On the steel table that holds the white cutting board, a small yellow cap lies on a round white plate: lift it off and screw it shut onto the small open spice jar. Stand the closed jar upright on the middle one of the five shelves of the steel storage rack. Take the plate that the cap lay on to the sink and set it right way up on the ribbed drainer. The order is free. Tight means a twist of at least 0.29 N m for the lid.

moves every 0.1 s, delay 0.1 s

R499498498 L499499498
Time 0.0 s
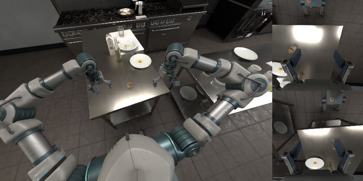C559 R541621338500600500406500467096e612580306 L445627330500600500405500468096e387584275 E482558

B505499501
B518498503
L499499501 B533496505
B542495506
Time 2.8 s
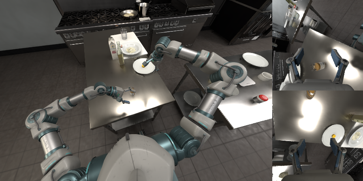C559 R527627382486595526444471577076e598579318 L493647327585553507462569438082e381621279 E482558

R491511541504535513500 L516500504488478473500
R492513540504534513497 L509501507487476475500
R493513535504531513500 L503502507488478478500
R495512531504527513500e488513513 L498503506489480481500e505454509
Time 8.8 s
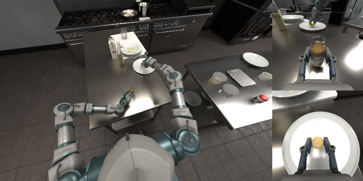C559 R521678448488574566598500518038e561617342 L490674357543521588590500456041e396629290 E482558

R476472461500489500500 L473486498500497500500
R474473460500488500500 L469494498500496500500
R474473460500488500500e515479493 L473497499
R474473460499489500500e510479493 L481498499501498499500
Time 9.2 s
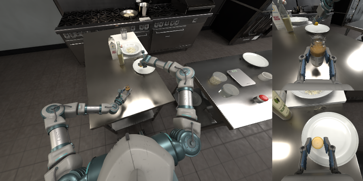C559 R511667434479574564595499532038e572605339 L480669357540521589591500459041e388624285 E482558

R475474460499489500500 L490499498
R475475460499488500500 L497499498500499500500
R474474461500488500500
R474475460500488500500
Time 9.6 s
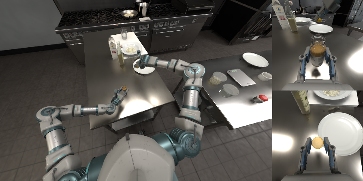C559 R501656417468574559588500548038e579596336 L475668357538520590592500461041e386624283 E482558

R473478458499489500500
R472481458499489500500
R474487460500490499500e495490498
R475490461500490500500e494489498
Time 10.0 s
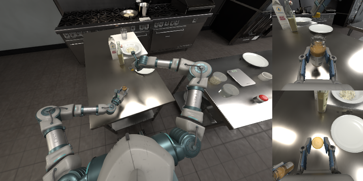C559 R490647400459574553579500561038e580591333 L475668357538520590592500461041e386624283 E482558

R475494462499491500500e493493500
R475498462499492500500
R476501463500493500500
R476502463500493500500
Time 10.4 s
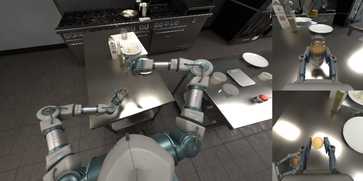C559 R479645384453574547570500571038e578588333 L475669357538520590592500461041e386624283 E482558

R476502463500493500500
R477502464500493500500e485497503
R482502470500494500500e487496502
R487501477500495500500
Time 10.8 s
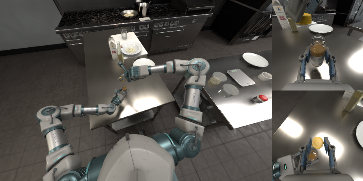C559 R469646368448574542563499578038e573586334 L475669357538521590592500461041e386624283 E482558

R493500487
hold
hold
hold
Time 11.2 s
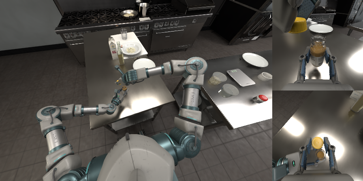C559 R466647362446574540559499581038e571585334 L475669357538520590592500461041e386624283 E482558

L500498499
R500499499
R500499500
R500499501
hold
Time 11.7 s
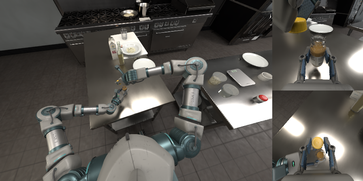C559 R466647363446574540559499581038e571586334 L475669357538520590592500461041e386624283 E482558

hold
hold
R508500494
R516501491
R519501490
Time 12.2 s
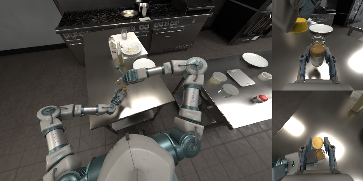C559 R467647362446574540559500581038e573586334 L475669357538520590592500461041e386624283 E482558

R518502490
R515502492
R510502494
R505501496
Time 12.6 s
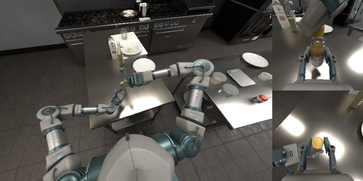C559 R474649359446574540559500581038e580587332 L475669357538520590592500461041e386624283 E482558

R501500498
hold
hold
hold
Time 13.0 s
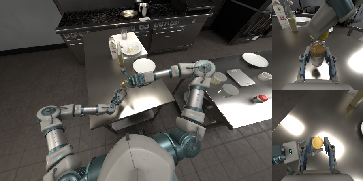C559 R476649358446574540559500581038e581588332 L475669357538520590592500461041e386624283 E482558

R500499499
R499501500
R499503500
R500504499e496500501
R500504499
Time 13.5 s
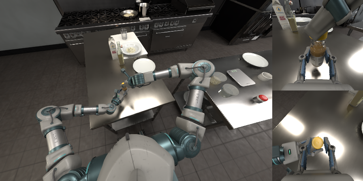C559 R475650359446574540559500581038e581588332 L475669357538520590592500461041e386624283 E482558

R500504498
R500498498 L500498499
L500497499
hold
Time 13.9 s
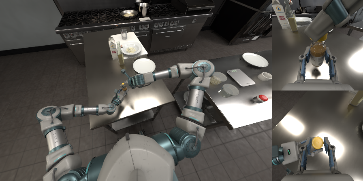C559 R475651358446574540559500581038e581588332 L475669357538520590592500461041e386624283 E482558

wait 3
R500499499
hold
R500500499
R500501499
hold
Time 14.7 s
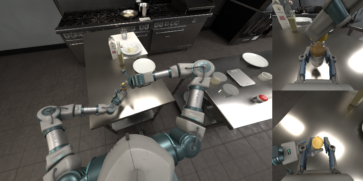C559 R475651359446574540559500581038e581588332 L475669357538521590592500461041e386624283 E482558

hold
R500501498
R499501499
R500501499
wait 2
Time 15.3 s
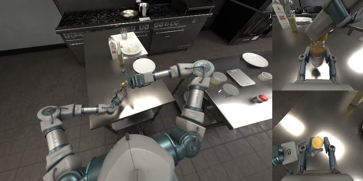C559 R475651359446574540559500581038e581588332 L475669357538521590592500461041e386624283 E482558

R501501498
R500501498
R499501498
R498501498
R498501498
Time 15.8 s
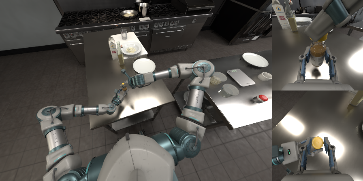C559 R475651359446574540559500581038e581588332 L475669357538520590592500461041e386624283 E482558

R498501499
R499501500
R500501500
R501501500
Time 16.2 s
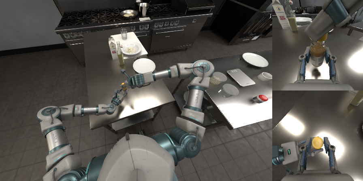C559 R475651359446574540559500581038e580588332 L475669357538520590592500461041e386624283 E482558

R501501501
R501501500
R501501499
R501501498
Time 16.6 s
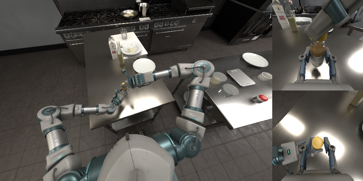C559 R476651359446574539559500581038e581589332 L475669357538521590592500461041e386624283 E482558

R502501497
hold
R500501497
R499501496
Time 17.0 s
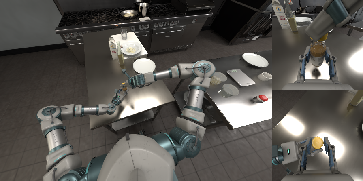C559 R476651359446574540559500581038e581589332 L475669357538520590592500461041e386624283 E482558

hold
R498501496
R498501496
R498501496
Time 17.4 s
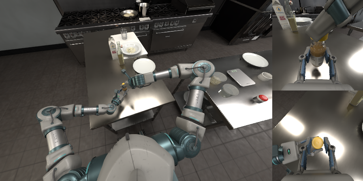C559 R476651358446574540559500581038e581589332 L475669357538520590592500461041e386624283 E482558

R497501498
hold
R498501499
R498501499
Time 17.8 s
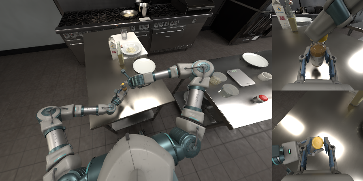C559 R475651358446574540559500581038e580589333 L475669357538520590592500461041e386624283 E482558

R498500500
R499499500
R500499499
R500500499500500500500
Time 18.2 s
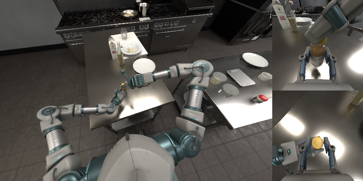C559 R475652358446575540559500581038e580589333 L475669358538520590592500462041e386624283 E482558

R500500499
R500500499
R500500499
R499500499
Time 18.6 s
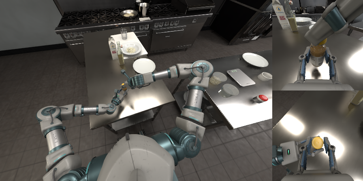C559 R475653358446575539559500581038e580589333 L475669357538520590592500461041e386624283 E482558

R499501498
R500501498500500499500
R500501499
R499500499
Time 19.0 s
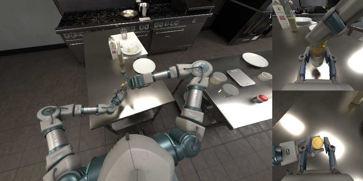C559 R475654358447575539559500581038e580590333 L475669357538520590592500461042e386624283 E482558

R500501499
R500501499500500500500
R500501499
R500501498500500500500
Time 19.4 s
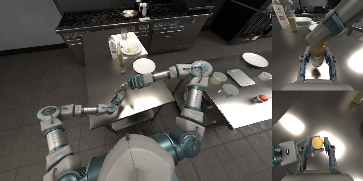C559 R475654358447575539559500581038e580590333 L475669357538521590592500461041e386624283 E482558

R500502498
hold
hold
R500502499499500500500
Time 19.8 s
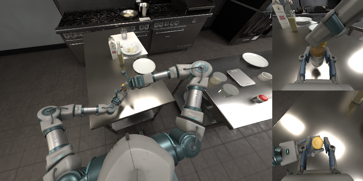C559 R475654358446575539559501581038e580590333 L475669357538521590592500461041e386624283 E482558

R500502498
R500498498500500500500 L500498499
hold
hold
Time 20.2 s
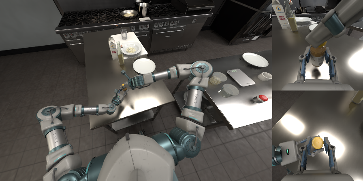C559 R475654358446575539559501581038e580590333 L475669357538520590592500461041e386624283 E482558

R499499498500500500500
hold
R500499498500500500517
hold
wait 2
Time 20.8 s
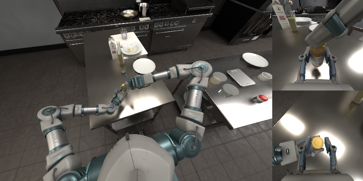C559 R475654358446575539559501581050e580591333 L475669357538520590592500461041e386624283 E482558

hold
R499498499501496496500
R499498499502492492500
R499498499502486486500
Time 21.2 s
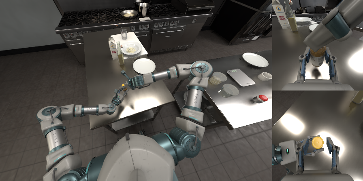C559 R475654358447576538557499582055e579590333 L475669357538520590592500461041e386624283 E482558

R499499498503480480500
R499500498503472476500
R499500497503465473500
R499499497501460473500
